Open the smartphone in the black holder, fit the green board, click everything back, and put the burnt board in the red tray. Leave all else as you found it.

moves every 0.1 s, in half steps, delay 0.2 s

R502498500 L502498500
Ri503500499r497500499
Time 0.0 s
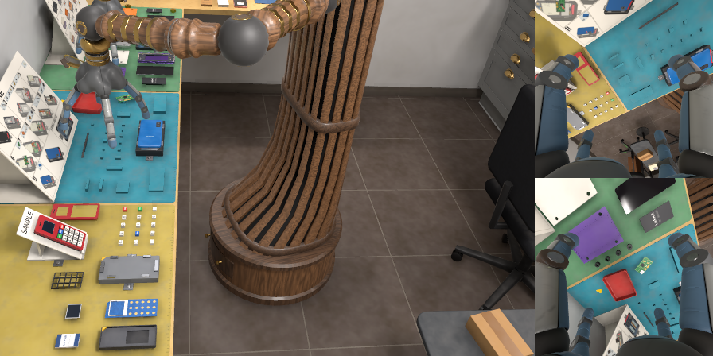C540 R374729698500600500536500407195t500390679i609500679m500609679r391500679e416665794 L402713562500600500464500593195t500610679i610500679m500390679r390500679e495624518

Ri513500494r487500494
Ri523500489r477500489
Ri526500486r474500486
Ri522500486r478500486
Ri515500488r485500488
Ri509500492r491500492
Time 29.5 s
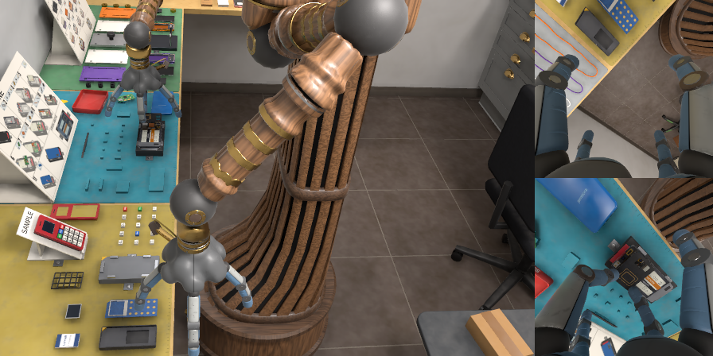C540 R414753631500600500510500400032t500475679i616500677m500526679r384500677e428664734 L477725421500600500491500600195t500610679i610500679m500390679r390500679e541575443

R521500411m500482490e441528416
R523500401t500511494m500482491
R525500399m500483491
R527498399
R525500399
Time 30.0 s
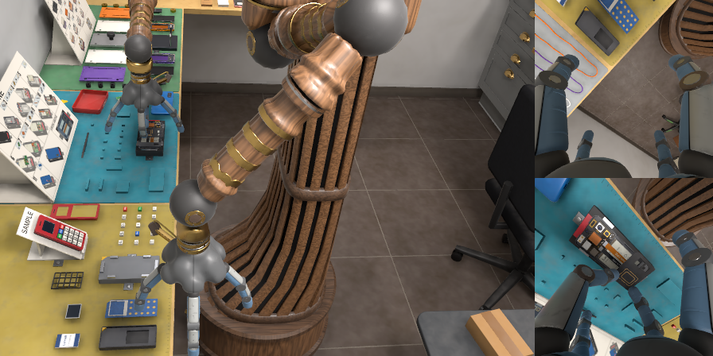C540 R418753611500600500510500400032t500475679i615500677m500526679r384500677e414671714 L477725421500600500491500600195t500610679i610500679m500390679r390500679e541575443

R525502401t500511495
R523518411e477526403
R518534425
R511544456m500484492
R505544482
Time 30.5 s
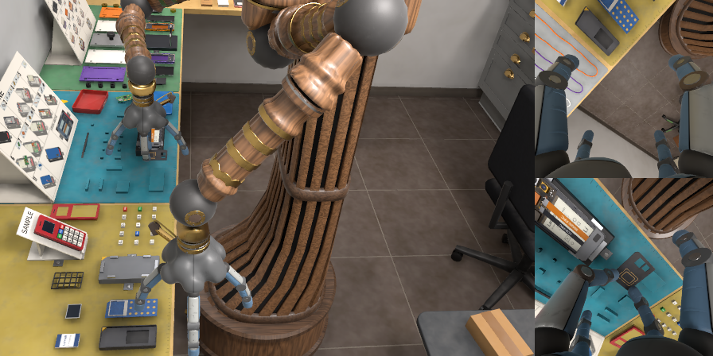C540 R425756581501600501510501400032t500474679i615500677m500526679r384500677e405680685 L477725420500600500491500600195t500610679i610500679m500390679r390500679e541575443

R504536498
R502524504
R500514502
R500508502
R502504502
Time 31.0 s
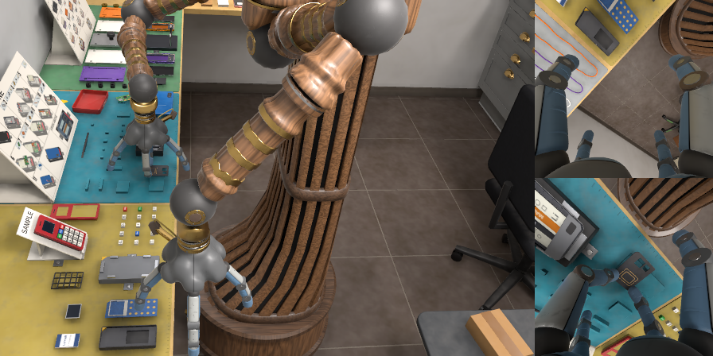C540 R426766577500600500510500400032t500474679i615500677m500526679r384500677e406686679 L477725421500600500491500600195t500610679i610500679m500390679r390500679e541575443

R502502502
hold
hold
hold
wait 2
R500498504
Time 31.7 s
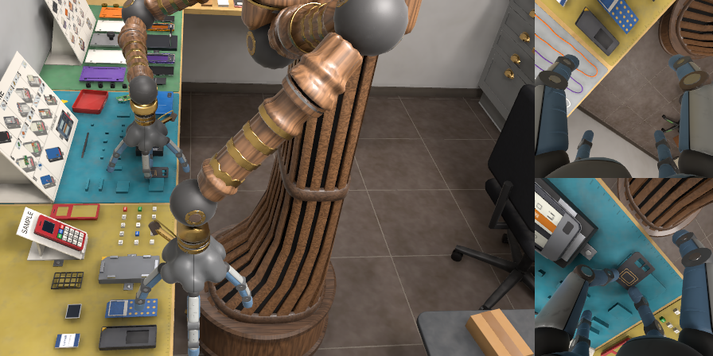C540 R426767577500600500510500400032t500474679i615500677m500526679r384500677e406687679 L477725421500600500491500600195t500610679i610500679m500390679r390500679e541575443

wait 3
Rt500509495i503500499m500486492r497500498
Rt500504498i515500493m500493496r486500492
Rt500498499i519500490m500501498r480500489
Rt500497500i522500486m500504500r478500486
Rt500497500i516500489r483500488
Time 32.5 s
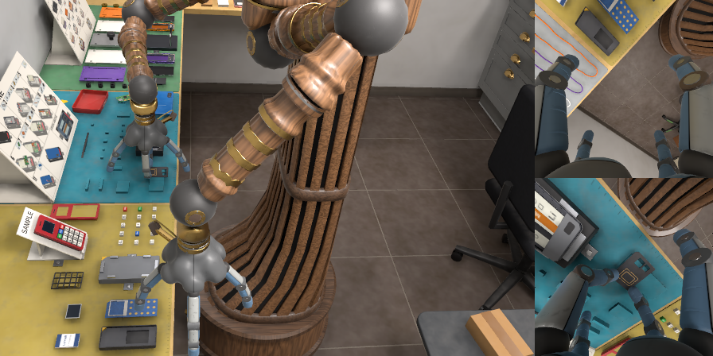C540 R426767577500600500510500400032t500474679i620500675m500526679r381500675e406687679 L477725421500600500491500600195t500610679i610500679m500390679r390500679e541575443

Ri513500490
Rr493500494
hold
R502498502
R502494502
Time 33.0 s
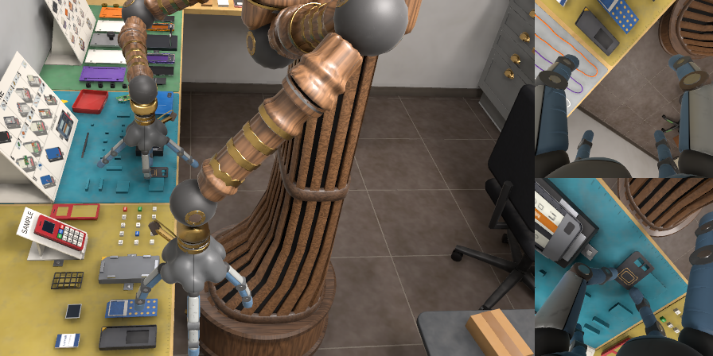C540 R426767577500600500510500400039t500471679i645500658m500529679r355500659e406687679 L477725421500600500491500600195t500610679i610500679m500390679r390500679e541575443

R502486502
R502480502
R502474502
R502466502
R502468502e488482494
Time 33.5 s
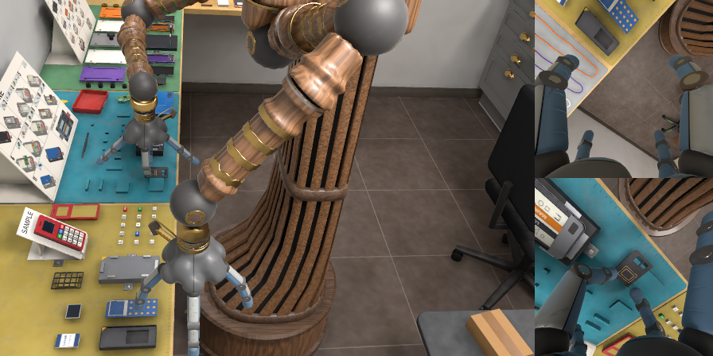C540 R426765577500600500510500400039t500471679i646500658m500529679r355500659e406686679 L477725421500600500491500600195t500610679i610500679m500390679r390500679e541575443

Re492488494
hold
hold
hold
R500484506t500505500m500494500
R496472516t500511500m500489500
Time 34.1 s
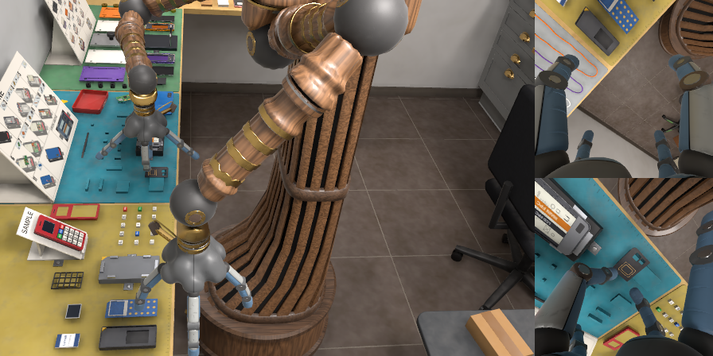C540 R426759577500600500510500400039t500471679i646500658m500529679r355500659e404683679 L477725421500600500491500600195t500610679i610500679m500390679r390500679e541575443

R489470538t500512500m500488500
R480478559t500503499m500495498r499500499
R474486577t500509495i497500502m500486492r502500501
R473494587t500501499i500500499m500498499r499500499
R474500581t500508497i499500501m500489496r500500499e522472577
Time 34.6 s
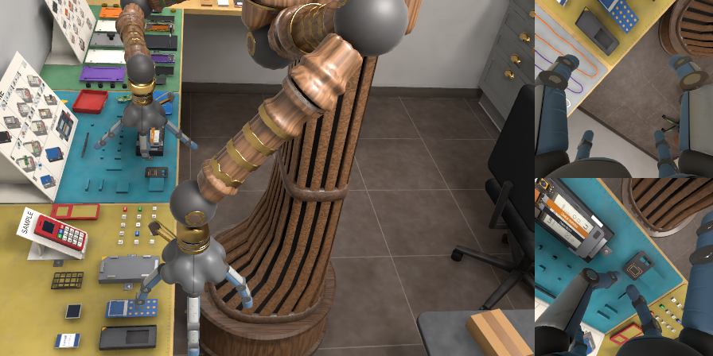C540 R423754584500600500510500400018t500482679i646500658m500519679r355500659e405679687 L477725421500600500491500600195t500610679i610500679m500390679r390500679e541575443

R478500569t500512494i498500501m500484491r501500501
R483498549t500516491i495500504m500477485r505500504
R489500532t500494505i504500496m500508506r494500494
R496500516t500494504i504500496m500508505r494500495
Ri499500500m500507504r498500498
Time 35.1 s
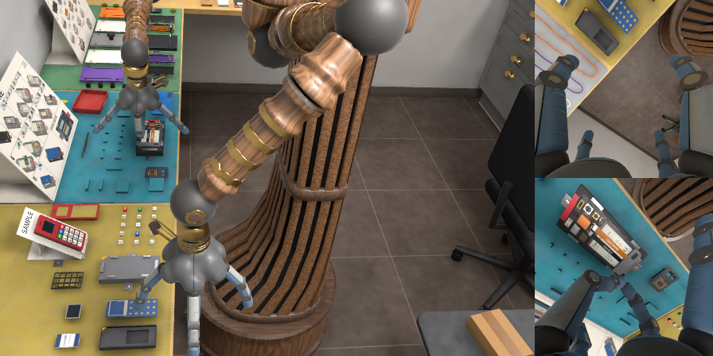C540 R417753604500600499510499400000t500491674i639500663m500506672r361500664e411673708 L477725421500600500491500600195t500610679i610500679m500390679r390500679e541575443

R502498502t500497502i504500497m500505503r496500497
hold
Rt500499501
hold
hold
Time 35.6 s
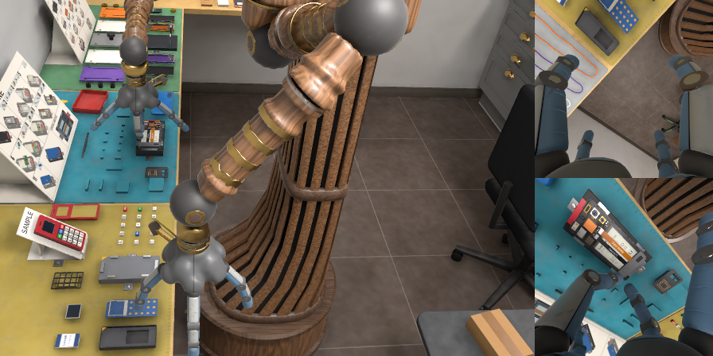C540 R416753605500600500510500400011t500484679i645500658m500515678r355500659e412673709 L477725421500600500491500600195t500610679i610500679m500390679r390500679e541575443

R502510502
R502522502
R502530502
R502532504500500502500
R502526504
R502516502
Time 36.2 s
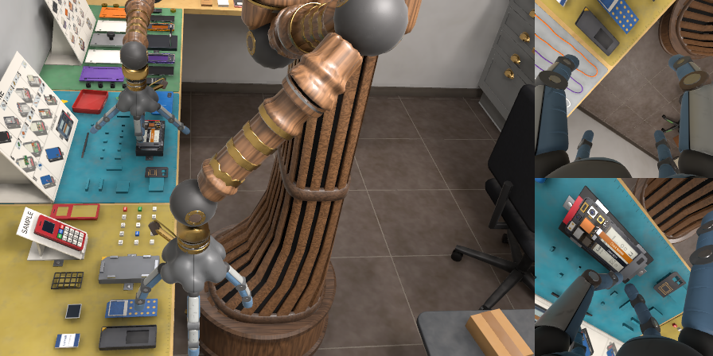C540 R416757605500600500510500400012t500484679i646500658m500515679r354500658e413675709 L477725421500600500491500600195t500610679i610500679m500390679r390500679e541575443

R500508502
hold
R502500502
hold
hold
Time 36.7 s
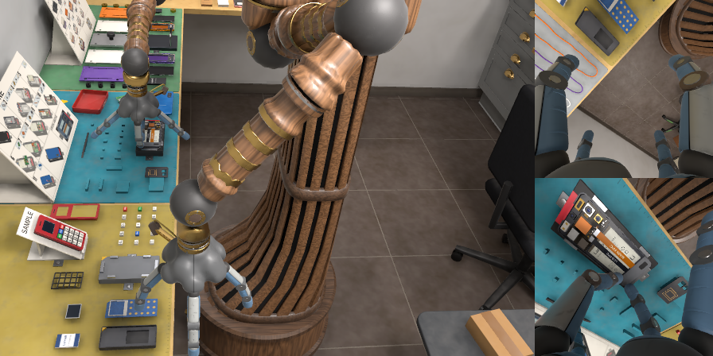C540 R416762606500600500510500400012t500484679i646500658m500515679r354500658e413677709 L477725421500600500491500600195t500610679i610500679m500390679r390500679e541575443

hold
Rt500505500m501495500
hold
Rt500506500m500494500
Rt500506500m500493499
hold
Rt500507495i498500501m501487492r502500501
Rt500513490i495500505m500478485r505500504
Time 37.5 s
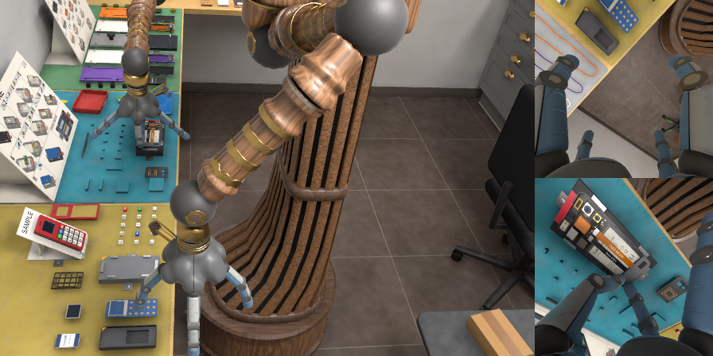C540 R416761605500600500510500400003t500490680i646500658m499513681r354500658e414677709 L477725421500600500491500600195t500610679i610500679m500390679r390500679e541575443

Rt500518486i491500507m500471479r508500506
Ri491500507r508500506
Rt500519488i492500506r508500506
R502500504i492500506r508500506
R502498504i492500505r508500505
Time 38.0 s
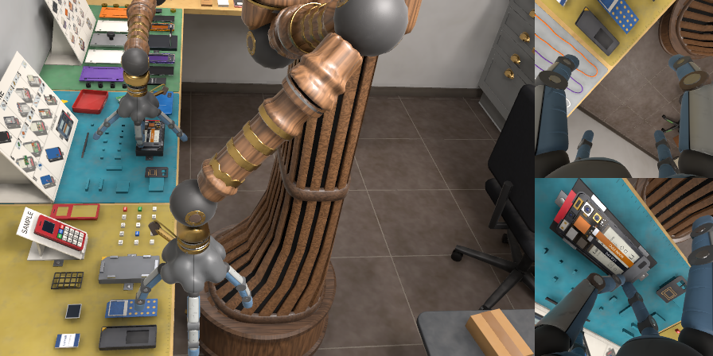C540 R416762605500600499510499400002t500490679i637500665m499511680r362500663e414677709 L477725421500600500491500600195t500610679i610500679m500390679r390500679e541575443

R502496504i494500504r508500505
Ri496500503r508500505
R502494504i495500502r508500505
Ri498500501r509500505
Ri500500499r508500504
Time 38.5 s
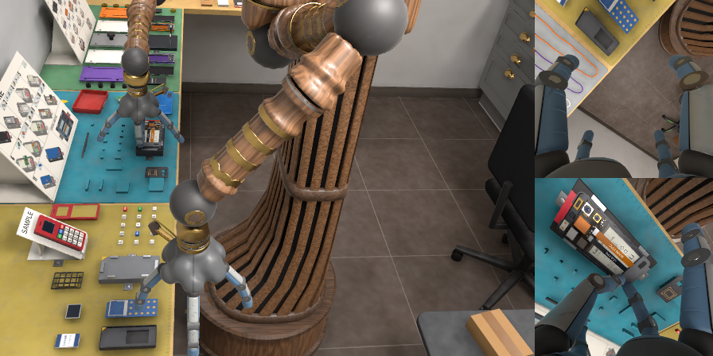C540 R416761605500600499510499400002t500490679i627500672m499511680r373500671e414677709 L477725421500600500491500600195t500610679i610500679m500390679r390500679e541575443

Ri497500501m501472480
hold
Ri494500503r502500501
Ri494500503
R502496502
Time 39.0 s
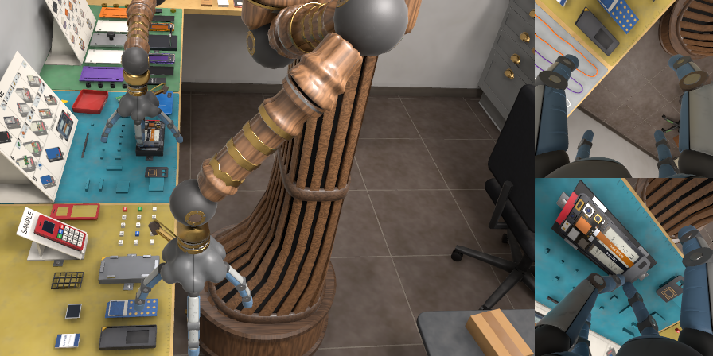C540 R416761605500600500510500400002t500490679i623500674m499511680r383500676e413677709 L477725421500600500491500600195t500610679i610500679m500390679r390500679e541575443

R502492502
R500486502
R500480502
R502474502
R502470502
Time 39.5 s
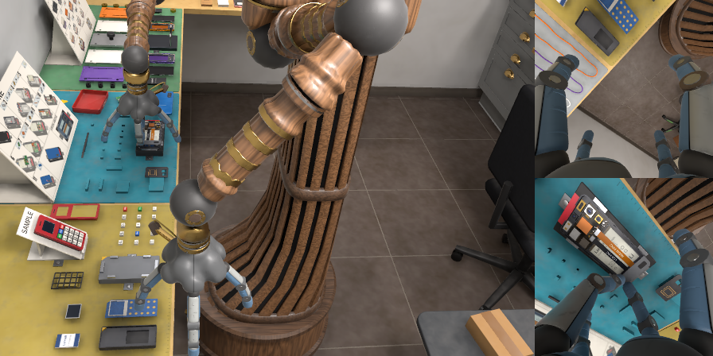C540 R416759605500600500510500400002t500490679i617500677m500511680r384500677e413676709 L477725421500600500491500600195t500610679i610500679m500390679r390500679e541575443

R502476502
R502488502
hold
hold
R506500486t500518489i499500500m500473482
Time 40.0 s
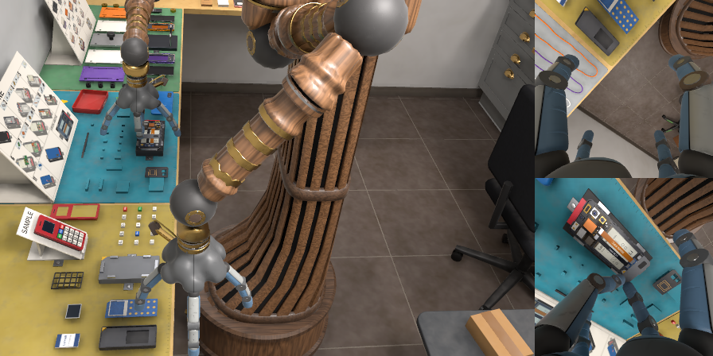C540 R416754606499600500510500400002t500490679i616500677m500511680r384500677e412673709 L477725421500600500491500600195t500610679i610500679m500390679r390500679e541575443

R511500468t500516490m500476484
R514500448t500515491m500478485e474512443
R520498431t500514492m501479487e468512427
R525498417t500513492m501480487e469518409
R527500407m500481488e473522399
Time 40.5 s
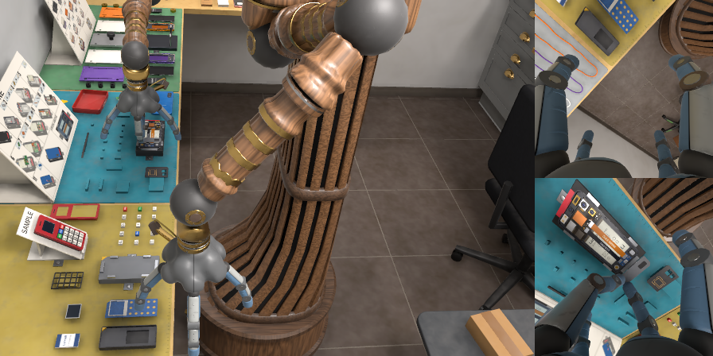C540 R418754599500600500510500400002t500490679i615500677m499511680r384500677e409675702 L477725421500600500491500600195t500610679i610500679m500390679r390500679e541575443

R527500403t500512493e477522395
R527502403m500482489e483520396
R525518415e493522408
R520536433e502524428
R513544460e507524458
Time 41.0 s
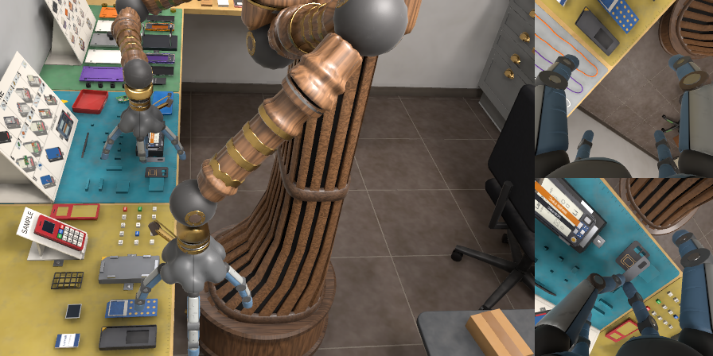C540 R424754573500600501510501400002t500490679i615500677m499511680r384500677e402681674 L477725421500600500491500600195t500610679i610500679m500390679r390500679e541575443

R506544484
R502534498
R502524504
R500514504
R500508502
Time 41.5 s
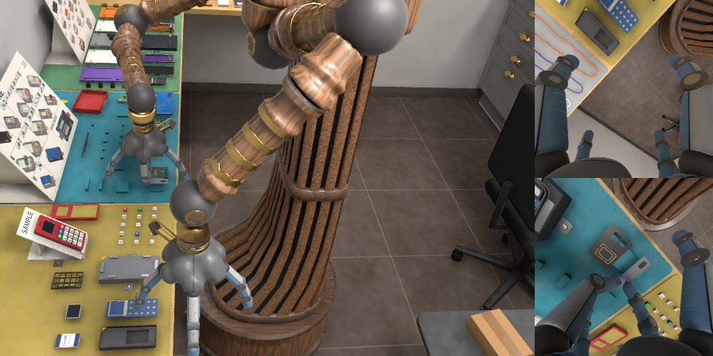C540 R428765562500600501510501400002t500490679i615500677m499511680r384500677e404686663 L477725421500600500491500600195t500610679i610500679m500390679r390500679e541575443

R502504502
R502502502
Rt500511493m501483489
hold
hold
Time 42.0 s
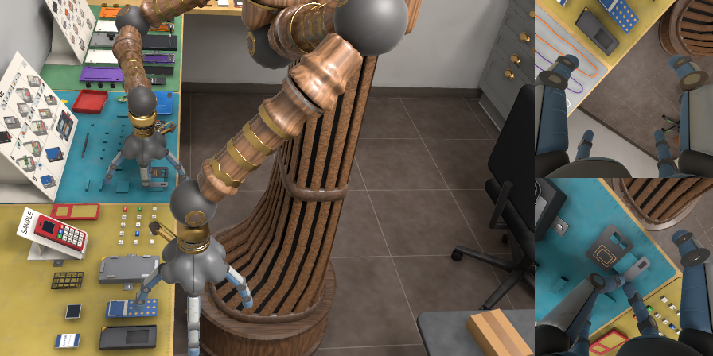C540 R427767562500600500510500400002t500490679i615500677m500511680r384500677e404688664 L477725421500600500491500600195t500610679i610500679m500390679r390500679e541575443

R502500502t500510494i503500499m500485490r497500499
Rt500503497i514500493m500493495r486500492
Rt500497499i526500484m500502498r480500488
Rt500495500i522500486m500505500r474500483
Rt500495500i516500489m501506500
Rt500496501i509500493r489500491
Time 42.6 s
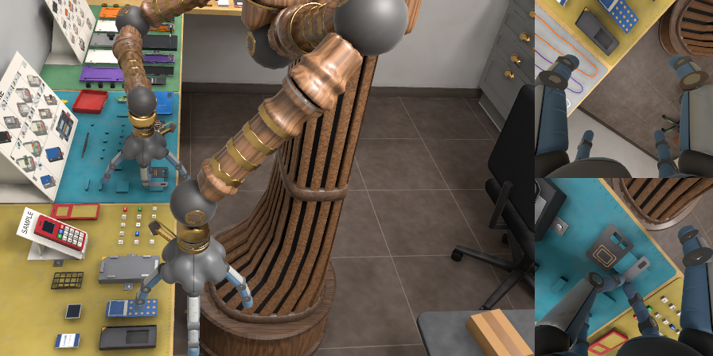C540 R427767562500600500510500400003t500488678i628500671m500511678r373500671e404688664 L477725421500600500491500600195t500610679i610500679m500390679r390500679e541575443

Rt500499500
hold
R502496502
R502492502
R502488502m500499500
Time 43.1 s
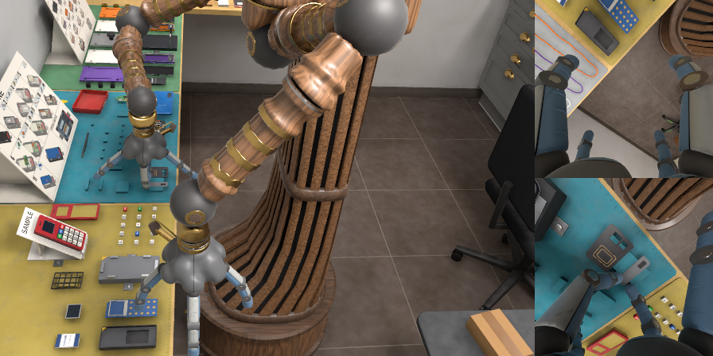C540 R427767562500600500510500400014t500484679i646500658m500517678r354500658e404688664 L477725421500600500491500600195t500610679i610500679m500390679r390500679e541575443

R500482502
R500472502
R502464502
R502468502
hold
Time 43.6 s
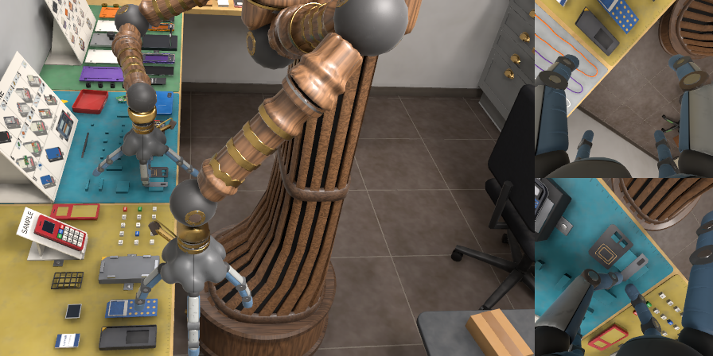C540 R427763562500600500510500400013t500484679i646500658m500516678r354500657e404686664 L477725421500600500491500600195t500610679i610500679m500390679r390500679e541575443

hold
hold
R502484510t500494500m500507500
R501472522t500488500m500512500e492482516
R497472546t500484500m500517500e495482540
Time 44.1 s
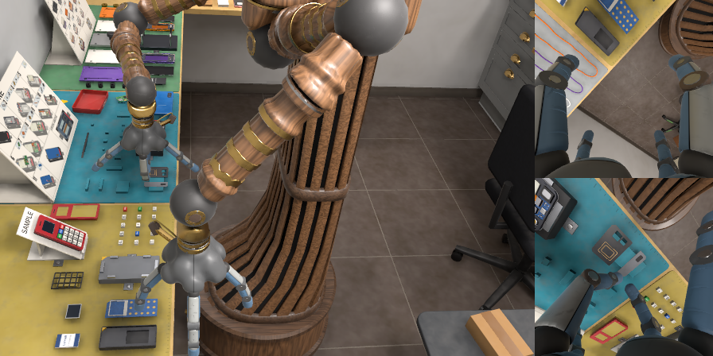C540 R427759562500600500510500400013t500484679i646500658m500516678r354500657e403685664 L477725421500600500491500600195t500610679i610500679m500390679r390500679e541575443

R496482570t500482500m500519501e502486566
R495490590t500482500m500519501e511488588
R495496600t500482501m500519501e517486598
R495498604t500488500e523482603
R495498606e529478603
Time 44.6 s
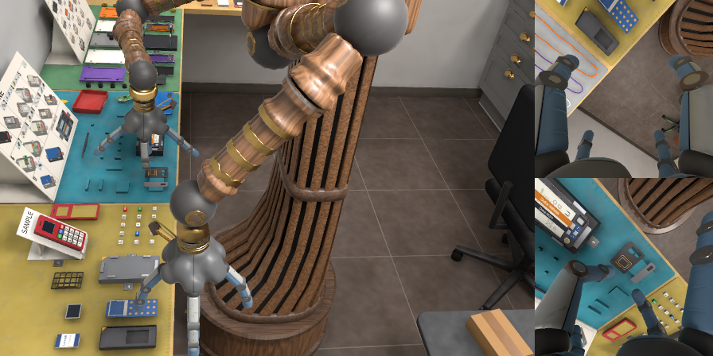C540 R426754577499600499510499400056t500462679i646500658m500537679r354500657e403681679 L477725421500600500491500600195t500610679i610500679m500390679r390500679e541575443

R495500604e533474603
R495500602
R497500592
R496500578
R498500556
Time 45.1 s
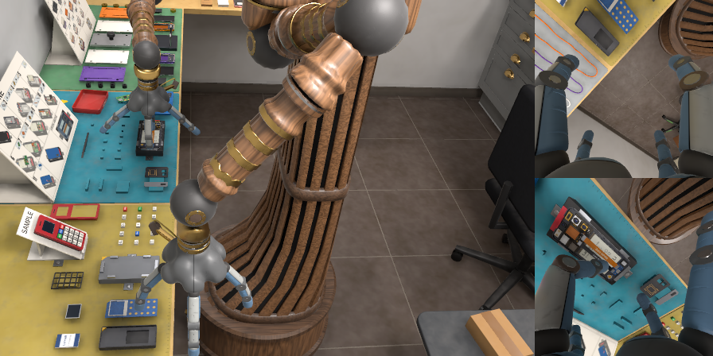C540 R424754605499600499510499400081t500450679i646500658m500550679r354500657e412675709 L477725421500600500491500600195t500610679i610500679m500390679r390500679e541575443

R499498538
R499498520
hold
hold
R502500502
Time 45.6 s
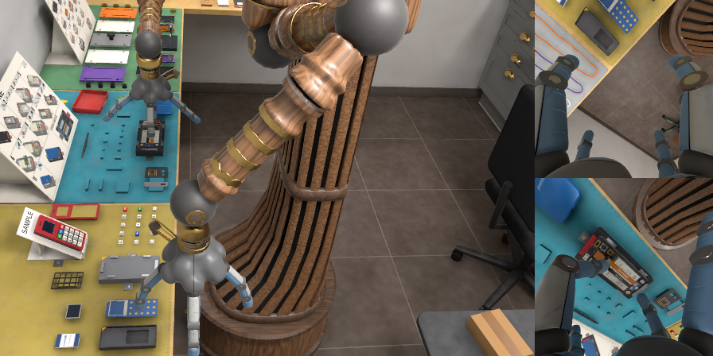C540 R423754619499600500510500400081t500450679i646500658m500550679r354500657e420670722 L477725421500600500491500600195t500610679i610500679m500390679r390500679e541575443

hold
hold
hold
R502510502
R502520502
R502528502
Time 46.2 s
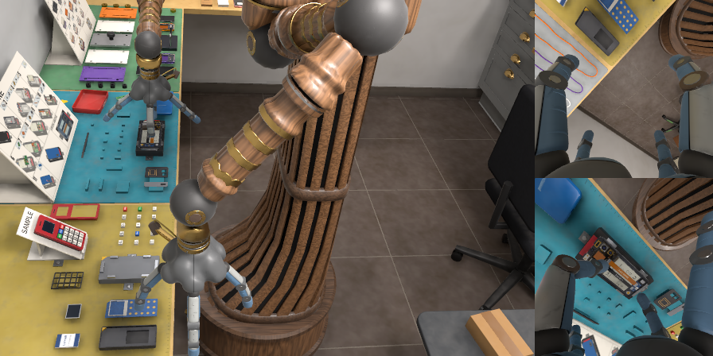C540 R423754619500600500510500400081t500450679i646500658m500550679r354500657e420670722 L477725421500600500491500600195t500610679i610500679m500390679r390500679e541575443

R502532502
R502528502
R502518502
R502508502
hold
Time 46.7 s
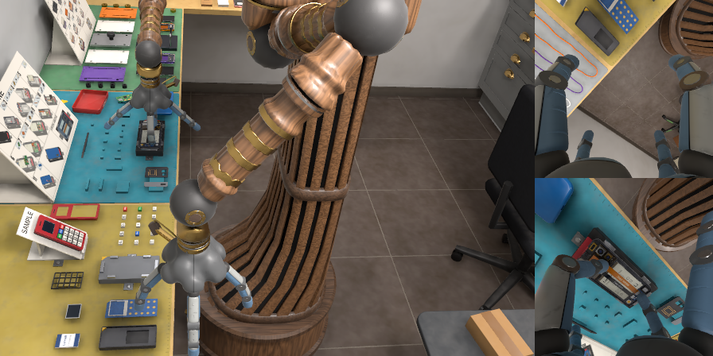C540 R423762619500600500510500400081t500450679i646500658m500550679r354500657e421674722 L477725421500600500491500600195t500610679i610500679m500390679r390500679e541575443

hold
Rt500504501m500495500
hold
Rt500505500m500494500
Rt500506499m500494499
Rt500507498i499500501m500490497r502500502
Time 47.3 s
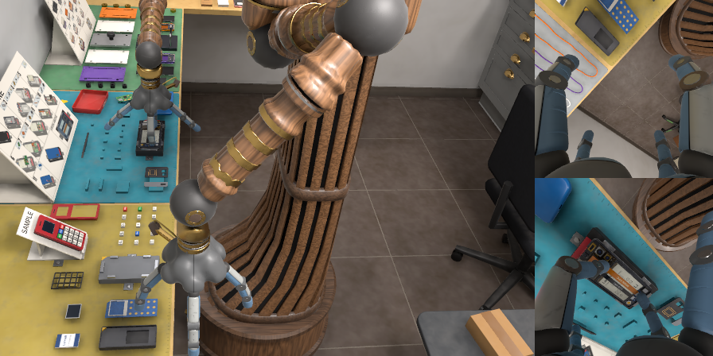C540 R423762619500600500510500400077t500452680i646500658m500549679r354500657e421674722 L477725421500600500491500600195t500610679i610500679m500390679r390500679e541575443

Rt500512496i495500504m500481493r505500505
Rt500516494i491500507m500474490r508500506
Ri492500507r508500506
Ri492500506r508500506
Ri492500506r508500506
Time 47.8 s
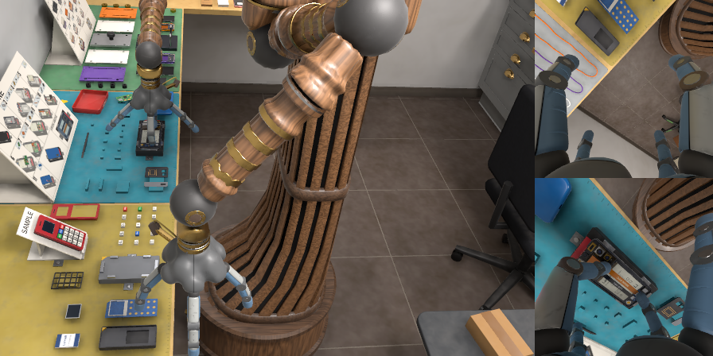C540 R423762619500600500510500400073t500455679i641500662m500548679r358500661e421674722 L477725421500600500491500600195t500610679i610500679m500390679r390500679e541575443

Ri492500506r508500505
R500498502i492500505r508500505
R500496502r508500505
R500494504i498500501r508500505
Ri496500502r509500505
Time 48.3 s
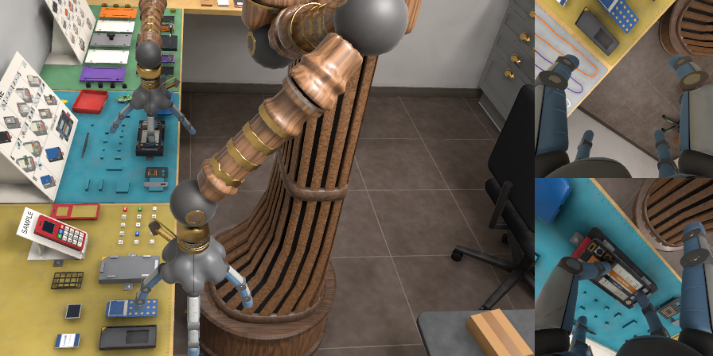C540 R423762619500600500510500400073t500455679i628500672m501548679r372500670e421674722 L477725421500600500491500600195t500610679i610500679m500390679r390500679e541575443

R502498502i495500503r507500504
R502498502
Ri496500502r504500502
hold
hold
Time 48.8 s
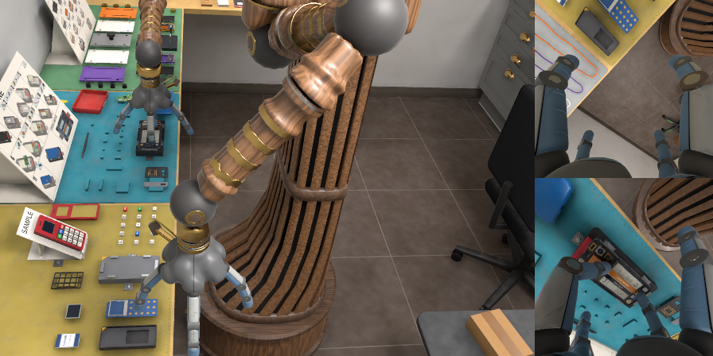C540 R423761619500600500510500400073t500455679i622500675m500548679r382500676e421674722 L477725421500600500491500600195t500610679i610500679m500390679r390500679e541575443

R502494502
R502490502i498500500r501500500
R502484502
R502478502i497500501
R502472502
R500470502
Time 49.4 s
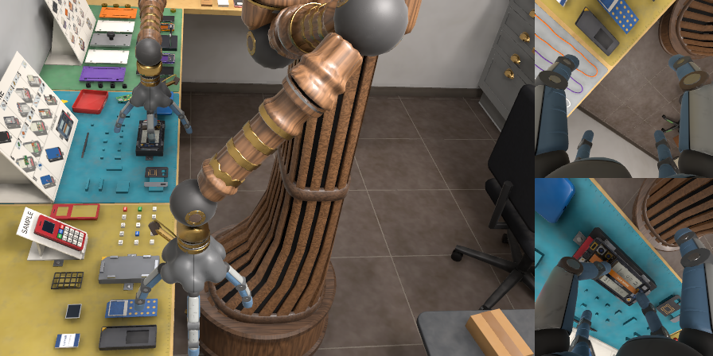C540 R423759619499600500510500400073t500455679i618500676m500548679r385500677e421673722 L477725421500600500491500600195t500610679i610500679m500390679r390500679e541575443

R502482502
R502494502
hold
hold
R494500490t500515494i499500500m500475491
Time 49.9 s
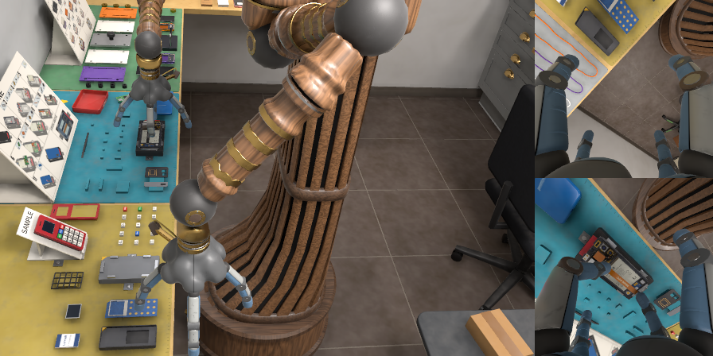C540 R423754619500600500510500400073t500455679i616500677m500548679r385500677e420671722 L477725421500600500491500600195t500610679i610500679m500390679r390500679e541575443

R483500477t500514495m500478492
R475500461t500513495m500479492
R466500451t500512496m500480493e464502449
R458502439t500511496m500481493
R454506433
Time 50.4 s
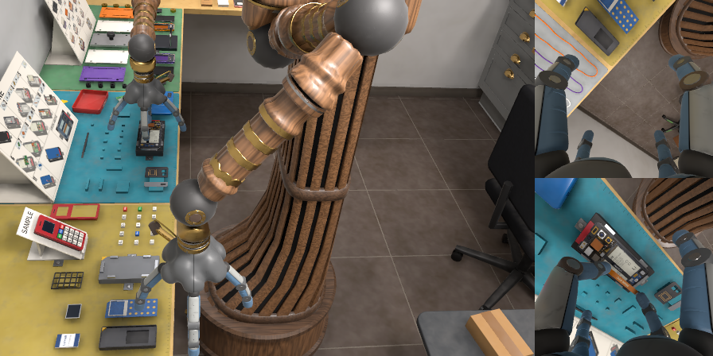C540 R419754612500600500510500400073t500455679i615500677m500548679r385500677e416672717 L477725421500600500491500600195t500610679i610500679m500390679r390500679e541575443

R460524441m500482494
R471542457t500510496
R485548476
R494542492
R500532500m500483494
